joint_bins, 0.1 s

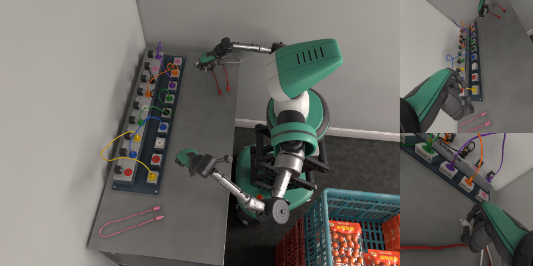R joints -1 56 21 127 49 -79 25, 461 -378 31, 1 -1 -100, 100 -9 1, 1, tips 17 36 105, 19 59 107, 6 45 63, -10 43 56, -22 42 51. L joints 86 76 -36 99 107 -92 -42, 480 354 280, 23 11 -97, -43 90 0, 12, tips 17 -28 107, 17 -66 108, 6 -44 74, -10 -40 66, -21 -39 60. Torso joints 191. Base. Camera 368 874 1412, 6 -51 -86, -100 -8 -2

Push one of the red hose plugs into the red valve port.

122 125 135 129 137 130 111 0 128 128 128 128 128 128 128 128 128 128 128 128 128 128 128 128 128 128 128 128 128 128 31 128 128 128 128 128 128 128 128 128 128 128 128 128 128 128 128 128 128 128
